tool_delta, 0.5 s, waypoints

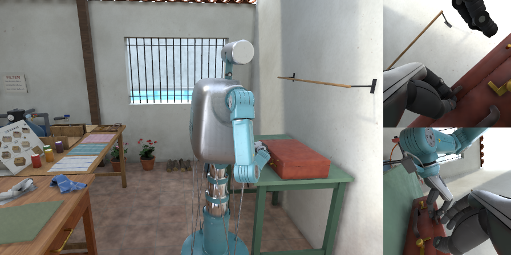R 464 563 1303, 56 66 50, -7 -56 82, 26, tips 15 27 124, 21 67 125, 4 67 125. L 516 588 1440, 81 59 7, -58 81 -5, 0, tips 15 -44 123, 21 -53 125, 4 -49 124. Base. Camera 682, 0 27 96, 100 0 0

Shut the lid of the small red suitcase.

R500500500500500500499t500500500i500501501 L500499497500500500501t502489496i499510496m500504498
